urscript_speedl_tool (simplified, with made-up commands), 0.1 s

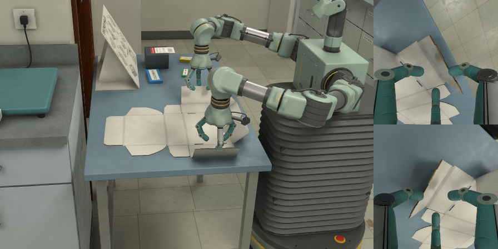R 77 799 1748, 1 100 -10, 10 -10 -99, 52, tips 0 -34 135, 30 17 135, -30 17 135. L 120 800 1320, -1 100 9, 10 9 -99, 53, tips 0 35 134, 29 -17 135, -30 -17 135. Base. Camera 867, 1 49 87, 100 -3 0

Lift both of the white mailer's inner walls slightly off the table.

right: speedl(in_tool([-0.130, -0.027, -0.082, 0.00, 0.00, 0.00]), a=5)
right: rq_move(164)
right: set_thumb([0.000, 0.000, 0.000])
right: set_index([0.000, 0.000, 0.000])
right: set_middle([0.000, 0.000, 0.000])
left: speedl(in_tool([-0.133, 0.033, -0.080, 0.00, 0.00, 0.00]), a=5)
left: rq_move(162)
left: set_thumb([0.000, 0.000, 0.000])
left: set_index([0.000, 0.000, 0.000])
left: set_middle([0.000, 0.000, 0.000])
set_base([0.000, 0.000, 0.00])
